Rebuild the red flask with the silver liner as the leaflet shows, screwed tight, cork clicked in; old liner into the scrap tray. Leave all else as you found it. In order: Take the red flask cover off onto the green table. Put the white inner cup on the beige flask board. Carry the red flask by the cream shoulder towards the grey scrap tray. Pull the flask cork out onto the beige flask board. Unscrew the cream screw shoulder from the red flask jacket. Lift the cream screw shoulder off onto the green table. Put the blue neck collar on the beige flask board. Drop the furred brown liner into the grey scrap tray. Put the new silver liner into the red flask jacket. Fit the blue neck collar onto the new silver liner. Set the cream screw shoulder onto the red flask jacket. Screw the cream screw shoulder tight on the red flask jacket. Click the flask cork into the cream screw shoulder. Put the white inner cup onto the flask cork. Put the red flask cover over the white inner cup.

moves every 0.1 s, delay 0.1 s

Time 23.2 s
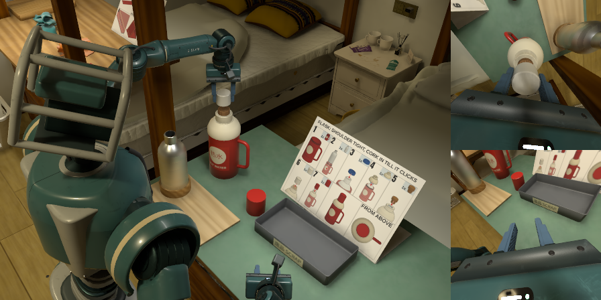C539 R527753437505550586600500495038e482723327 L497710578500600500400500497050e433654540

L495496467
L494513457500502500500
L493526455
L494531456499502500500e487500505
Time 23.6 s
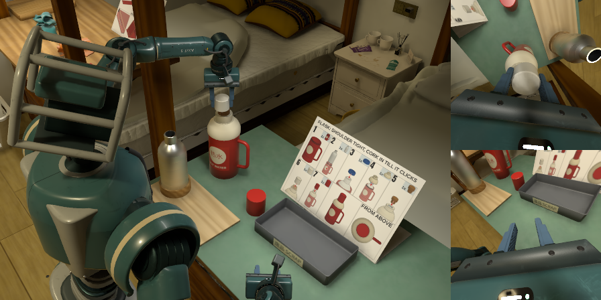C539 R527753437505550586600500495038e482723327 L496710565500600501400500498050e425649542

L494535459e493502503
L494537461499501500500e498506503
L495539464499502500500e502508502
L495541466
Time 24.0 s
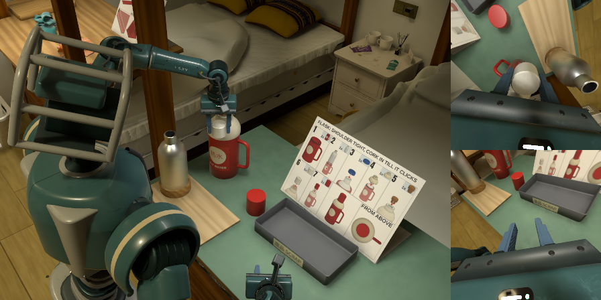C539 R527753437505550586600500495038e482723327 L493724547500600500400500500050e422650544

L496543467500502500500
L496544468
L496545470499501499500
L496546472499502499500e510527501
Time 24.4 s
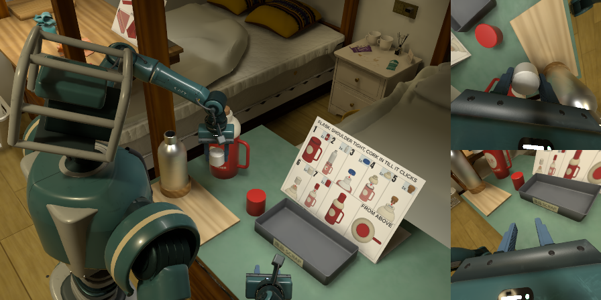C539 R527753437505550586600500495038e482723327 L492742533499600500400499503050e425655544

L496547475e513530499
L497548478500501500500
L498549481500502500500e513533496
L498548484e509539496
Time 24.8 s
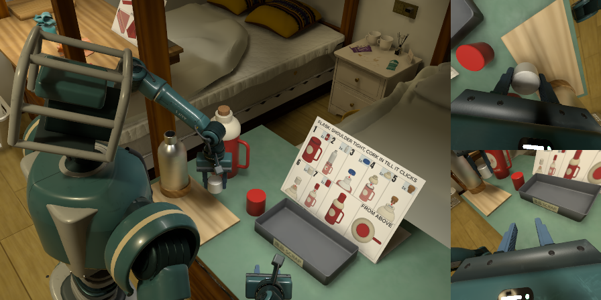C539 R527753437505550586600500495038e482723327 L490762523500600500400500505050e431667543

L498541490500501499500e508531495
L499532495500501499500e506521495
L500523499
L500517500
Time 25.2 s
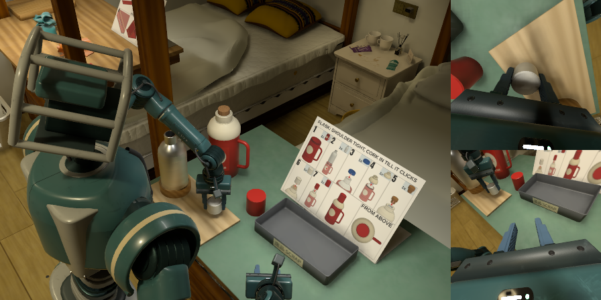C539 R527753437505550586600500495038e482723327 L489780518500600500400500507050e435680541

L500508500
hold
hold
L500501500500500500515
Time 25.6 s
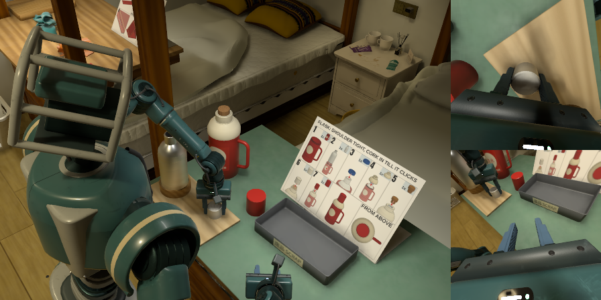C539 R527753437505550586600500495038e482723327 L489784518500600500400500507050e436683540

hold
hold
hold
L500492500
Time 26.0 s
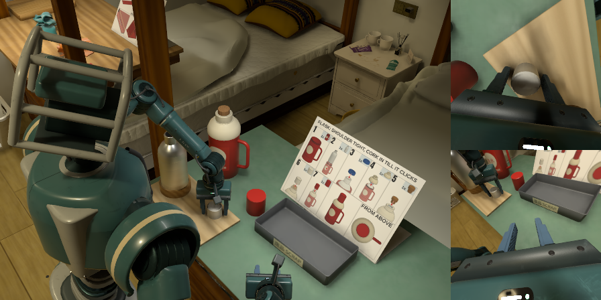C539 R527753437505550586600500495038e482723327 L489785518500600500400500507065e436683540

L500478500
L501464504500499500514
L501456511500497500500
L502453520500496500500
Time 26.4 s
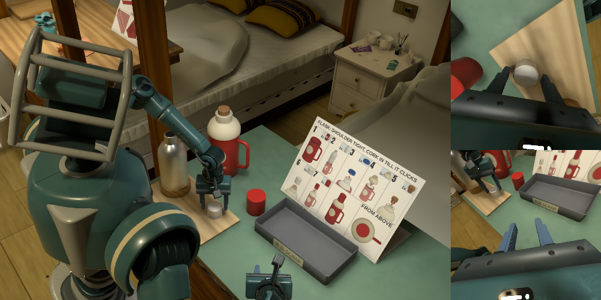C539 R527753437505550586600500495038e482723327 L490776519500600500400500507068e434678542

L503454526500495501500
L505456530500495501500
L505457531500495500500e487479504
L504456532500495500500e487479503
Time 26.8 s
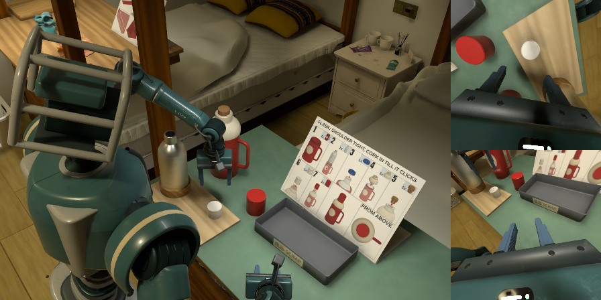C539 R527753437505550586600500495038e482723327 L491757529500600500400500500079e427668545

L504456532500495500500e491480501
L505457531500495500500e493483500
L505457532500495500500
L504457533500495501500
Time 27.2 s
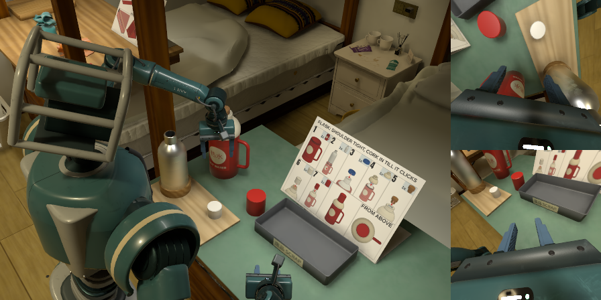C539 R527753437505550586600500495038e482723327 L493738542500600500400500493079e422659546

L504458533500495501500
L505459534501495500500
L505462536501495500500
L506469540500495500500
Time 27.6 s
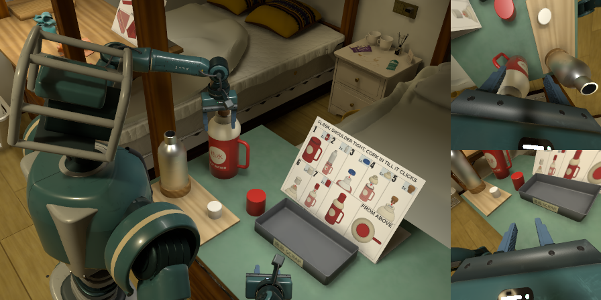C539 R527753437505550586600500495038e482723327 L494720556500600500401500485079e421654545

L506481544500495500500
L505496541500495500500
L504510531501496501500
L503514518
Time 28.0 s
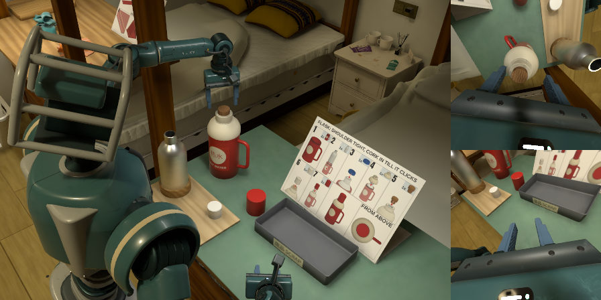C539 R527753437505550586600500495038e482723327 L497711573500600499402500478079e429655542

L501509507501499500500
L500502502
hold
hold
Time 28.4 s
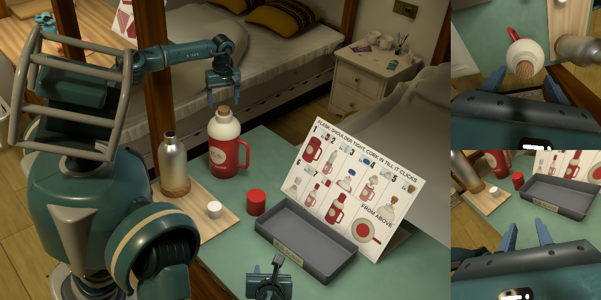C539 R527753437505550586600500495038e482723327 L497714578500600500403500476079e432658541

hold
hold
L500514500
L501527500
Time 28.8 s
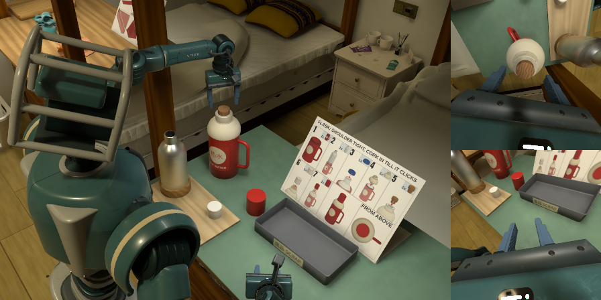C539 R527753437505550586600500495038e482723327 L497714578500600500403500476079e432658541

L501532501
L501526501500500500460
L500517500500500500460
L499509499500500500460
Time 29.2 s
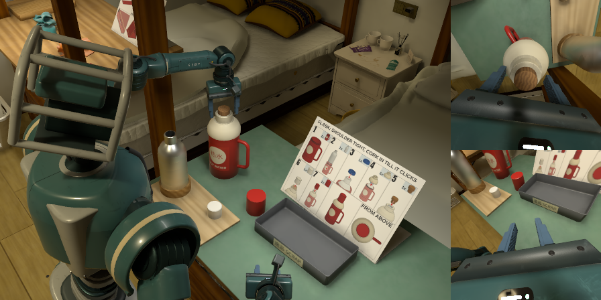C539 R527753437505550586600500495038e482723327 L498726578500600500403500476076e433663542

L500503500500500500460
L500502500500500500460
L500502500500500500490
L499502500500500500490
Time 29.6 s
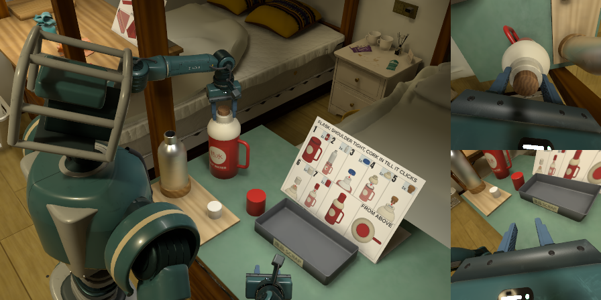C539 R527753437505550586600500495038e482723327 L498728578500600500403500476059e433665542

L499502500500500500490
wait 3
L500493500
L500486500
L500479500
L500479499
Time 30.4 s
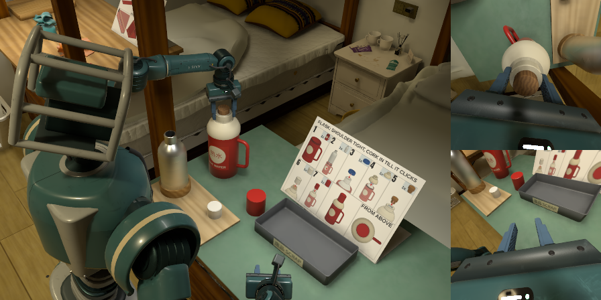C539 R527753437505550586600500495038e482723327 L497726578499600500403499476059e433664542

L500484499
hold
hold
hold
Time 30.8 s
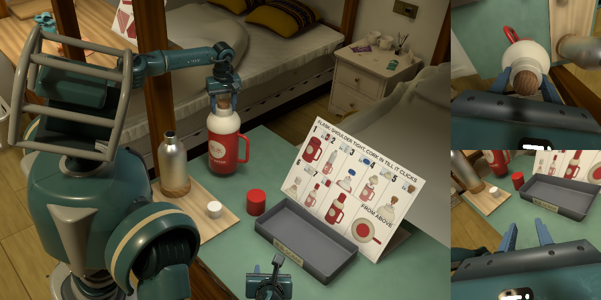C539 R527753437505550586600500495038e482723327 L497721578499600500403499476059e432661542

L500495499500501499500
L499485493500502500500
L497474484500504500500e488482502
L495470469500506500500e479475503
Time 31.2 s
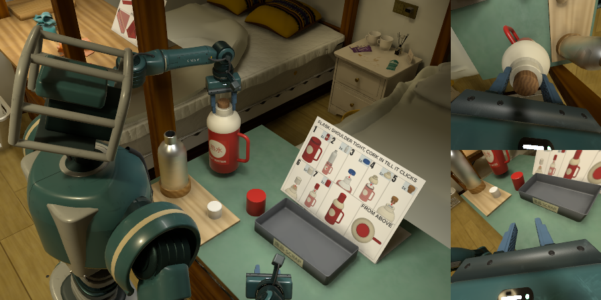C539 R527753437505550586600500495038e482723327 L497719577500600500403500477059e431660542

L494472457500508499500e477474504
L495477449500508500500
L498482447499508500500
L501486446499508500500
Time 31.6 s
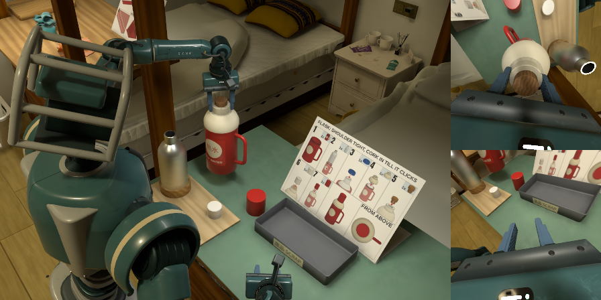C539 R527753437505550586600500495038e482723327 L495708561500600501401500487059e423650543

L502489446499508500500
L504491445500508500500
L506494445500508500500
L509496446500508500500e514490490
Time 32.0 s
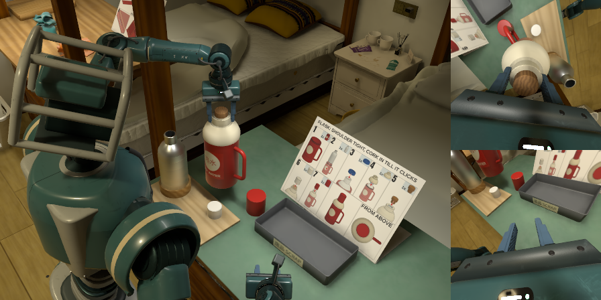C539 R527753437505550586600500495038e482723327 L496704538500600500400500499059e422646542

L510499446499509500500e519491488
L512501446499509500500e522494486
L513503447500508500500e526497484
L515505448500508500500e529498481
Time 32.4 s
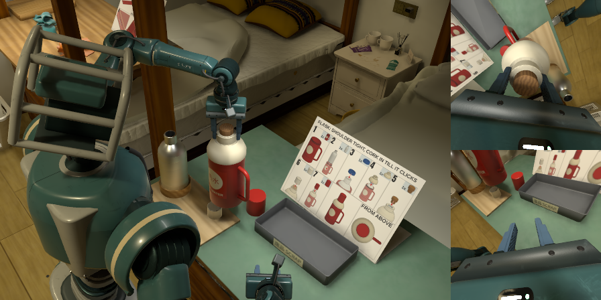C539 R527753437505550586600500495038e482723327 L501705516500600500401500511059e430642537

L517507449499508500500e531500479
L519511450499508500500e532504477
L520513452500508499500e533506474
L522516454500508499500e533509472
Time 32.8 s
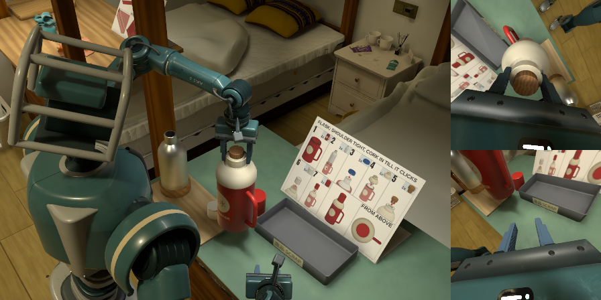C539 R527753437505550586600500495038e482723327 L508709494499600500403499523059e443643528

L522520457500508500500e532513471
L520525464500507500500e529518474
L517527473500507500500e522518479
L510523486e513514488
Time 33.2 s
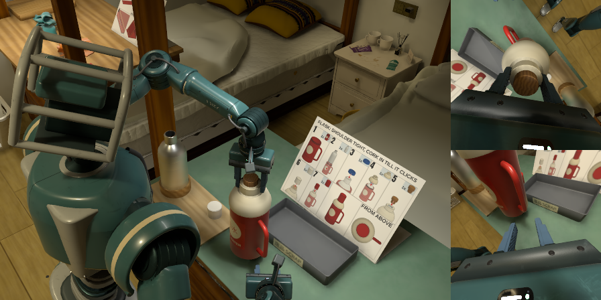C539 R527753437505550586600500495038e482723327 L517718476500600500406500534059e456649516

L503518496e506510496
L499513501500500500500e502507500
L499510500e501505500
L500505500e501503500
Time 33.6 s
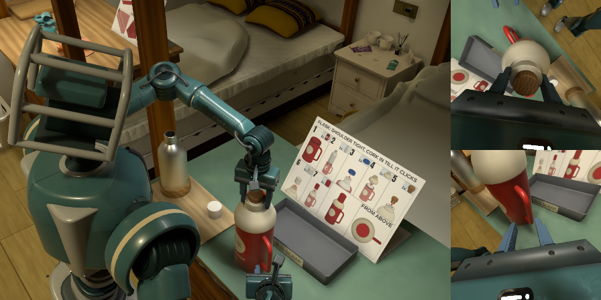C539 R527753437505550586600500495038e482723327 L520728473500600500407500537059e460654513

Le500501501
hold
hold
L499506501499500500515
